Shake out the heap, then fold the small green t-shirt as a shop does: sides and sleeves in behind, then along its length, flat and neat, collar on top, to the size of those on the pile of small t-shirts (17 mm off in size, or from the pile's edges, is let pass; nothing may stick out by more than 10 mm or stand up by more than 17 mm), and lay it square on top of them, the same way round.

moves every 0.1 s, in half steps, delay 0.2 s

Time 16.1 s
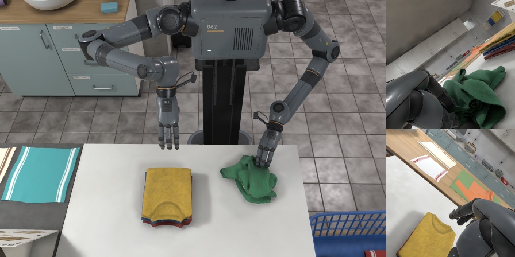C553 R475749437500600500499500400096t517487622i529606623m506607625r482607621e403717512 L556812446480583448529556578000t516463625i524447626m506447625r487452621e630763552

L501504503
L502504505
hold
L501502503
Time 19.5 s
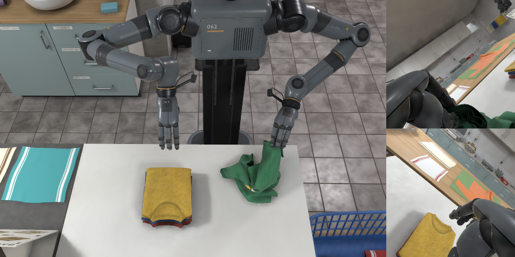C553 R475749437500600500499500400096t517487622i529606623m506607625r482607621e403717512 L565773442480583448529556578000t516463625i524447626m506447625r487452621e650735543

L509472491
L505486496
L503496499
hold
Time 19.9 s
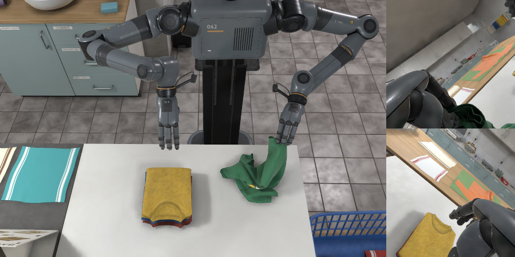C553 R475749437500600500499500400096t517487622i529606623m506607625r482607621e403717512 L568765440480583448529556578000t516463625i524447626m506447625r487452621e653726540

hold
hold
hold
hold
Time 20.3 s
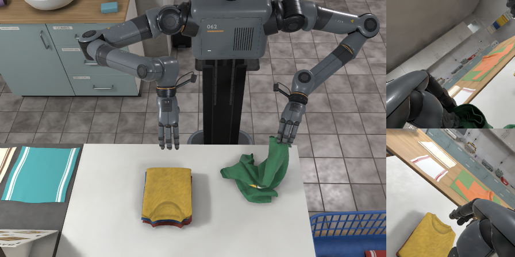C553 R475749437500600500499500400096t517487622i529606623m506607625r482607621e403717512 L568764440480583448529556578000t516463625i524447626m506447625r487452621e653725540

hold
hold
hold
hold
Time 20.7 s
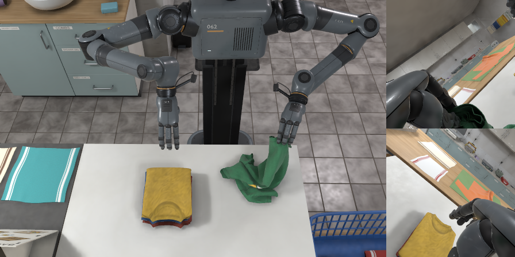C553 R475749437500600500499500400096t517487622i529606623m506607625r482607621e403717512 L568764440480583448529556578000t516463625i524447626m506447625r487452621e653726540

hold
hold
hold
hold
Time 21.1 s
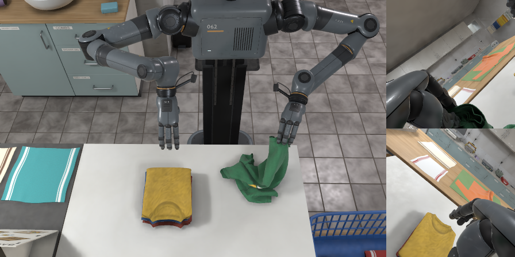C553 R475749437500600500499500400096t517487622i529606623m506607625r482607621e403717512 L568764440480583448529556578000t516463625i524447626m506447625r487452621e653726540

hold
hold
R508502502498496499500t500503501i500497501m500496500r500496500
R516506504495492497500t500509502i499491501m500491500r501491500
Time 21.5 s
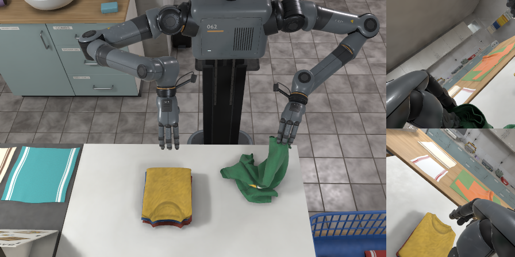C553 R475749437500600500499500400096t517487622i529606623m506607625r482607621e403717512 L568764440480583448529556578000t516463625i524447626m506447625r487452621e653726540

R521510507493488496500t500511502i499489501m500488500r501488500
R526512507493486496500t500508501i499489500m500488500r501489500
R534516509491484495500t500504500i500496500m500495500r500495500
R538518509487480495500t500503500i500497500m500496500r500497500
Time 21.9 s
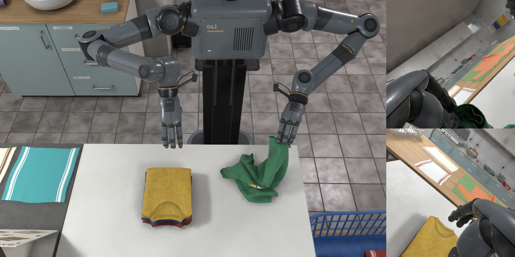C553 R478750438501600497505497400087t517495624i528597625m506599625r483598621e403718513 L568764440480583448529556578000t516463625i524447626m506447625r487452621e653726540

R540520510487478495500t500503500
R542520511488478493500t500502500i500498500m500499500
R544522512488478493500t500514501i499492501m500496500r500499500
R542520511486478492500t499500500i500499500m500499500
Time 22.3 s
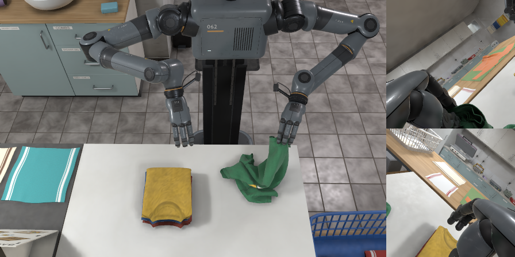C553 R486754439505599489519489402076t517500624i528592625m506592625r483592621e403721514 L568764440480583448529556578000t516463625i524447626m506447625r487452621e653726540

R542520511486478492500t500510500i500494500m500496500
R542520511487478495500t500495499i500504499m500502500
R542522511487478495500
R543522509488478493500
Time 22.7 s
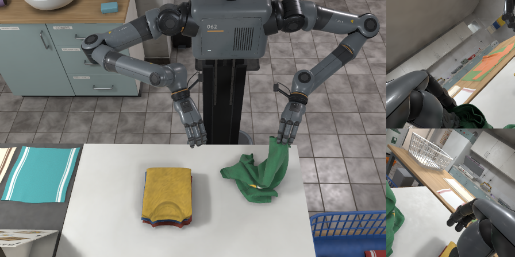C553 R496758441512597481534478409066t517506625i527588625m506590625r483592621e403725515 L568764440480583448529556578000t516463625i524447626m506447625r487452621e653725540

R543520509488478493500i500502500
R541520508486478492500
R540520510488478493500e507528504
R538520509487480495500
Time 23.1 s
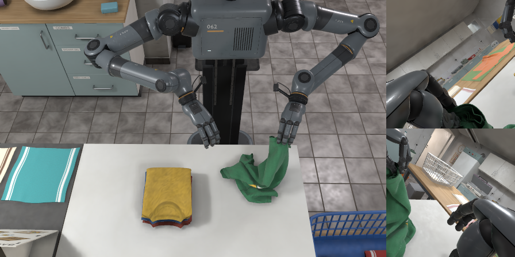C553 R505763443520595474548468418072t517503624i528591624m506591625r483592621e404730515 L568764440480583448529556578000t516463625i524447626m506447625r487452621e653725540

R535518507488482496500
R528516506491484495500
R522510505493488496500
R516508504495492497500
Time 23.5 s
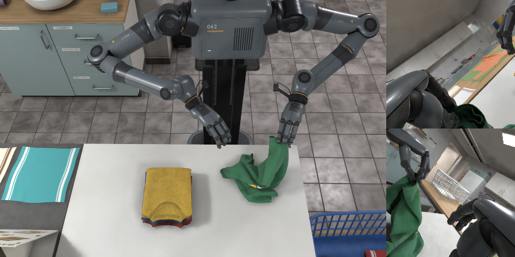C553 R514767444527591469558459430072t517503624i528591625m506592625r483592621e407736515 L568764440480583448529556578000t516463625i524447626m506447625r487452621e653726540

R508504502496494498500
hold
hold
hold
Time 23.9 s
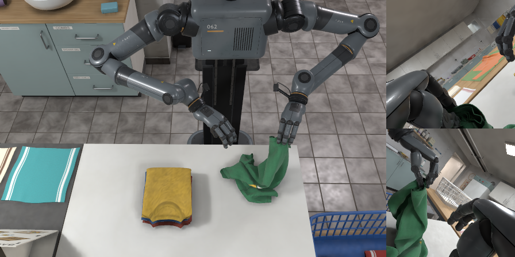C553 R518769445532589467562455436072t517503624i528591625m506592625r483592621e407737514 L568764440480583448529556578000t516463625i524447626m506447625r487452621e653726540

R496498495501502498500 L498494499500504500500
R490494490502502496500 L498490499500508500500
R486492488503500495500 L501488498501508498500
R484492487504500493500e489470499 L501488498503510499500
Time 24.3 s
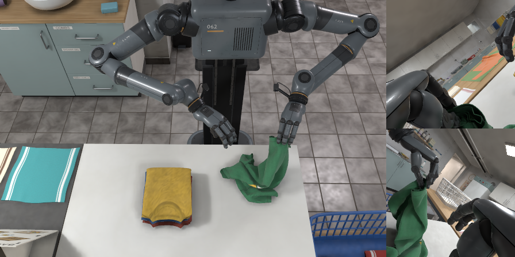C553 R518769445532589467562454436072t517503624i528591625m506592625r483592621e407736515 L568764440480583448530556577000t516463625i524447626m506447625r487452621e653725540

R482494486504502493500e488462496 L499486497503512499500
R480492482504502493500e488458496 L500486496501514498500
R478490482503500490500e491454495 L500484496501514498500
R477488479503502490500e490446493 L500482496500516500500
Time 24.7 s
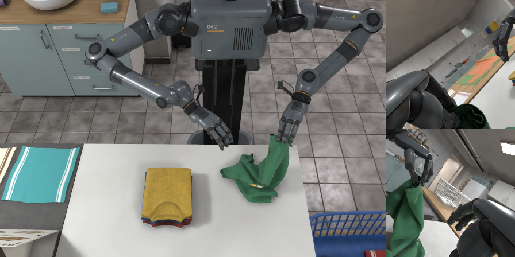C553 R514767442536588469559453435072t517503624i528591625m506592625r483592621e405730514 L568761439477584451536555575000t516463625i524447626m506447625r487452621e654719539

R476486478505502491500e492438489 L498478495501518498500
R476486478506502489500e494436490 L498478495501518498500
R480490482505502491500e498444490 L500482496501514498500
R485492485502502492500e498450490 L499486497503512499500
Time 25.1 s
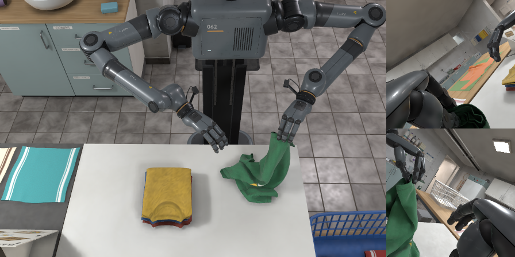C553 R510765437542586471556451433072t517503624i528591625m506592625r483592621e403718513 L568757438472584454546554571000t517463625i524447626m506447625r487452621e655713538

R492494489501500494500 L501488498500510500500
R490496490503500495500e513428475 L501490498500510500500
R483492484504502493500e516416474 L499488497501512498500
R477486479505504491500e516424483 L499482493501516498500
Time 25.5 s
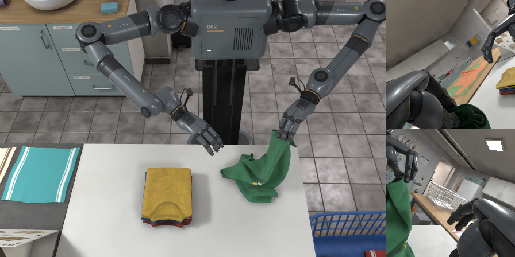C553 R507763434547584473552449431072t517503624i528591625m506592625r483592621e403707510 L568754438468585458553553566000t517463625i524447626m506447625r487452621e655708537

R477488479506502489500 L499478493503520499500
R477488479507500488500 L498474495503524499500
R482486479508502486500 L497474494501526498500
R489486478508502486500 L498472492502526496500
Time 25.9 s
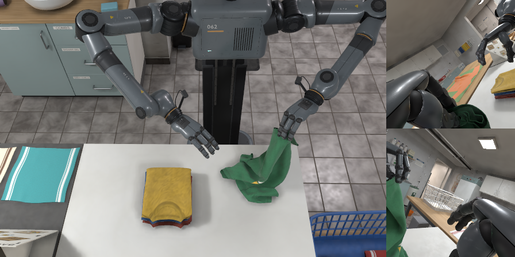C553 R503760430552582474547448429072t517503624i528591625m506592625r483592621e406692506 L567751437464586463561552560000t517463625i524447626m506447625r487452621e654704535

R493488478508502489500 L499472493504526497500
R495488479510498490500 L499474493503526499500
R497488480514496491500 L499476493501526498500
R500488482515496492500 L499476493501526498500
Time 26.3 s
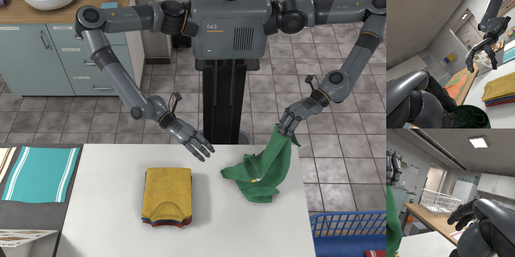C553 R500757425560577478541447425072t517503624i528591625m506592625r483592621e408687504 L567745436459587472573549547000t517463625i524447626m506447625r487452621e653699529

R499486481514496494500 L498476495504526497500
R499486481513496493500 L496478495502526496500
R499488481513496493500 L496478495500526496500
R499490481515496492500 L496480495498526495500
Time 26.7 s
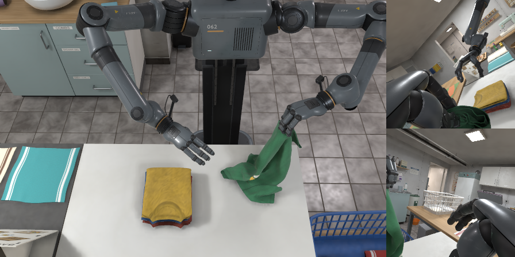C553 R500754421565575488540452422072t517503624i528591625m506592625r483592621e412681500 L566740435456588482582548533000t516463625i524447626m506447625r487452621e653702523

R499488481515496492500 L496478495498526495500
R500488482513496493500 L496478495498526495500
R500488482513496493500 L496480495498526495500
R500488482514496494500 L494480494498526495500
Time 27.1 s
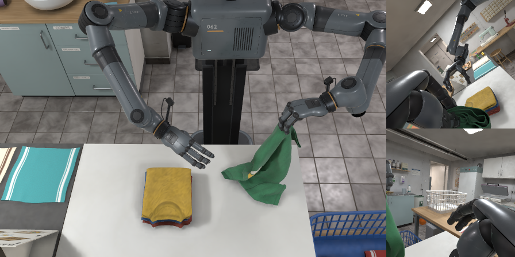C553 R500751417570571498539459418072t517503624i528591625m506592625r483592621e417677495 L565736434456589490588545515000t516463625i524447626m506447625r487452621e651706514

R500488484514496494500 L494480494498526495500
R501488485514496491500 L496478495498526495500
R501490485514496491500 L496480495498526495500
R502490483513496493500 L493480496498526495500
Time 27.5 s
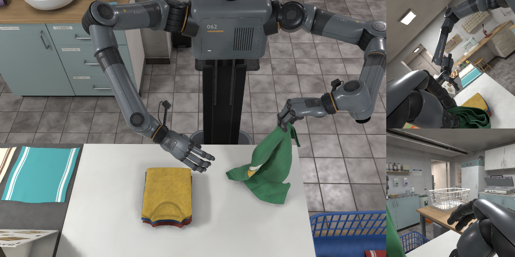C553 R500748414574567507540465415072t517503624i528591625m506592625r483592621e422674491 L564732433459591497591541497000t516463625i524447626m506447625r487452621e648709505

R504490484513496493500 L493480496497526494500
R505490487514496491500 L493482496497524494500
R505490487515496492500 L493482496498524495500
R505490487515496492500 L495482497498526495500
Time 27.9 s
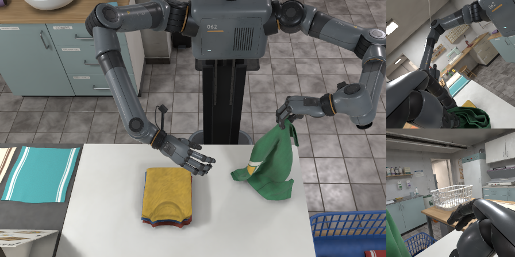C553 R501746410577562516541471413072t517503624i528591625m506592625r483592621e426674487 L563727432463593504590537478000t516463625i524447626m506447625r487452621e643709495

R505492487514498491500 L495482497498526495500
R507492488513498493500 L493482496498526495500
R507492488513496493500e522502480 L493484496498526495500
R508492489514496491500 L493484496497526494500
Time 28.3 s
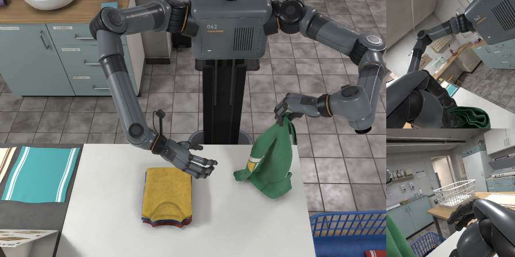C553 R502744408580554525542479412072t517503624i528591625m506592625r483592621e429675483 L563724431467594509586533461000t516463625i524447626m506447625r487452621e637708487

R510494490514496491500 L493484496497526494500
R511494492513496493500 L492486498498526495500
R511494492513496493500 L492486498498524495500
R511494492513496493500 L492486498498522495500
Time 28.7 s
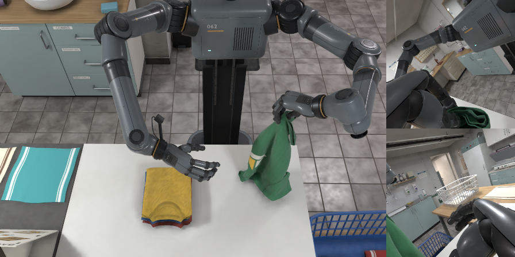C553 R504742405582546533544485411072t517503624i528591625m506592625r483592621e434676479 L561720430474596513577529444000t516463625i524447626m506447625r487452621e629706479

R510494494513496493500 L494486499498522495500
R511494497510498494500 L494488499497520496500
R511496497510498494500 L494490499497520496500
R511496497510498494500 L496492500498518495500e477472488
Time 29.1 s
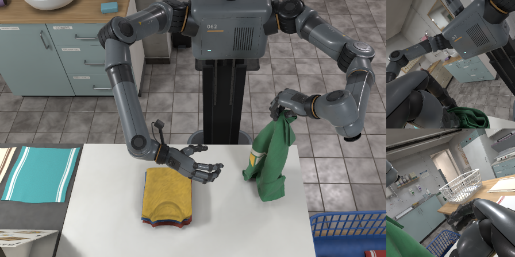C553 R507740404583539540546492412072t517503624i528591625m506592625r483592621e437678476 L560717430480597517567526431000t516463625i524447626m506447625r487452621e622703474

R511498497507498495500 L496492500498516495500e483456493
R510498498507498495500 L496492500497514496500e486450497
R509496500506498497500 L496492500498514499500e489452503
R509498500506498497500 L497494501498512499500e487452502
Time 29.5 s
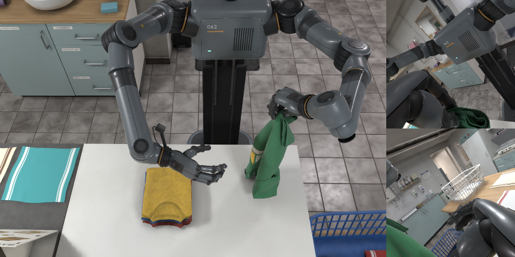C553 R509739403584532544547496412072t517503624i528591625m506592625r483592621e439680474 L559716429485597518558523422000t516463625i524447626m506447625r487452621e617698471

R509498500506498497500 L498494499499510497500e485454503
R507500499506498497500 L498496499499510497500e483460502
R505498498 L498496499498508499500e487468502
L498498499498504499500e494482503
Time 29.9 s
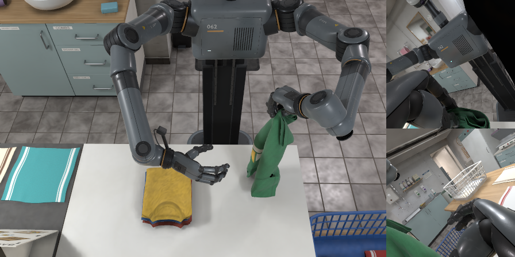C553 R511739403584527547549499413072t517503624i528591625m506592625r483592621e440682472 L558715429488598518551522417000t516463624i524447626m506447625r487452621e614687472

L499498502
hold
hold
L500500500
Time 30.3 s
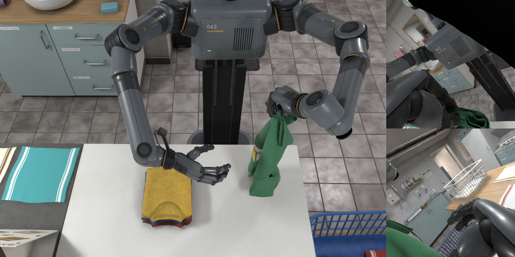C553 R512739403584526547549500413072t517503624i528591625m506592625r483592621e441682472 L558714429490598518548521415000t516463624i524447626m506447625r487452621e612683472

hold
hold
hold
hold
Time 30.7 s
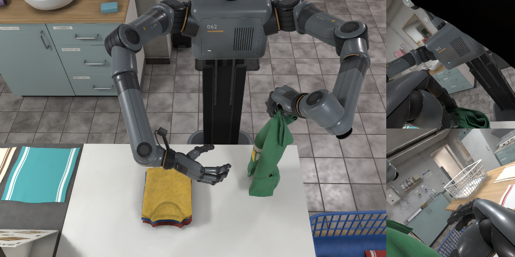C553 R512739403584526547549500413072t517503624i528591625m506592625r483592621e441682472 L558714429490598518548521415000t516463624i524447626m506447625r487452621e612683472

hold
hold
hold
R513494498499498497500t500504500i500495500m500496500r500496500
R525486495497496496500t500510500i499490500m500490500r501490500
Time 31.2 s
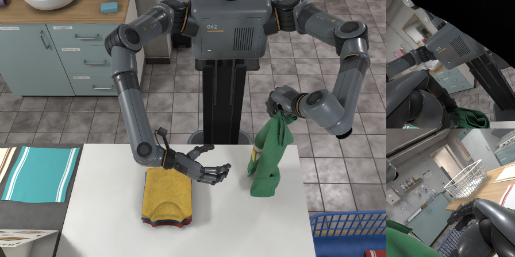C553 R512739403584526547549500413072t517503624i528591625m506592625r483592621e441682472 L558714429490598518548521415000t516463624i524447626m506447625r487452621e612683472

R536482492494494494500t500505500i500497500m500499500r501494500
R543478491492492494500t501517499i499491500m500495499r501494500
R552476492490490493500t500501500i500497500m500497500
R558476490489488492500t500505500i500496500m500497500r500497500
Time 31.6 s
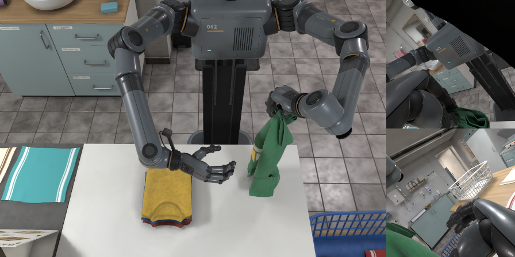C553 R518736402583525550552495415060t517509624i527585625m506586625r484584621e443683470 L558714429490598518548521415000t516463624i524447626m506447625r487452621e612683472

R561478492489486492500t501517497i499488499m500492500
R561480492487488491500t500498500i500501500m500498500
R560482493488488489500i500502500
R559486495490488490500
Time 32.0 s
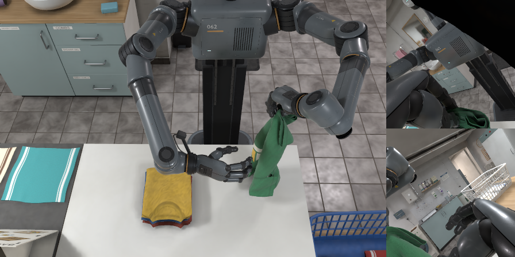C553 R530730400579524556560485421039t518522623i526575624m506580624r484581621e451687466 L558714429490598518548521415000t516463624i524447626m506447625r487452621e612683472

R556488496487488491500
R556490496487488491500
R554494497488486489500
R553496499490488490500
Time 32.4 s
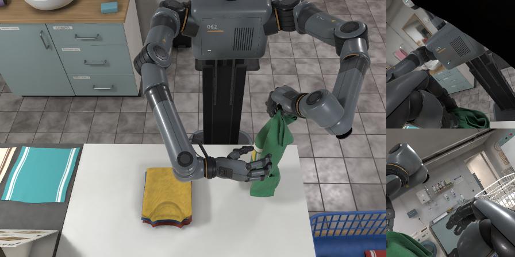C553 R543727399576524561565473429052t517513624i527580625m506581624r484581621e462693463 L558714429490598518548521415000t516463624i524447626m506447625r487452621e612683472

R550500504492492494500
R546502511496494495500
R541506524497498496500
R538512536
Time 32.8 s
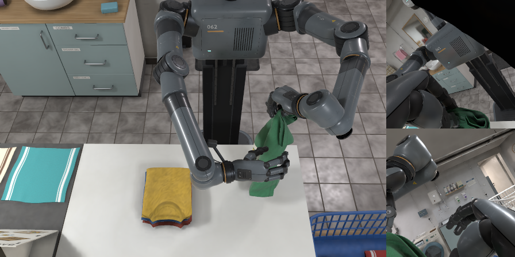C553 R554727399572524565569464437052t517512624i527580625m506581624r484581621e476701461 L558714429490598518548521415000t516463624i524447626m506447625r487452621e612683472

R531514539
R525514538500500500500
R520512531
R515508524
